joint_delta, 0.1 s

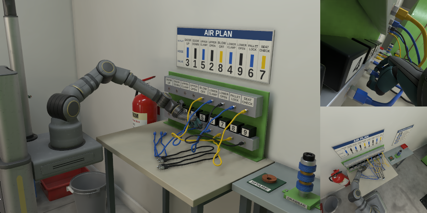R joints -23 60 -44 82 -37 31 131, 620 -201 908, 41 -27 -87, -2 -96 29, 0, tips 15 33 89, 15 51 90, 5 38 52. Torso joints 553. Base. Camera -356 -1190 1426, 58 76 -28, 80 -60 0

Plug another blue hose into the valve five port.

R492505490505498490518500t504521484i504481487m500500500 B500500500
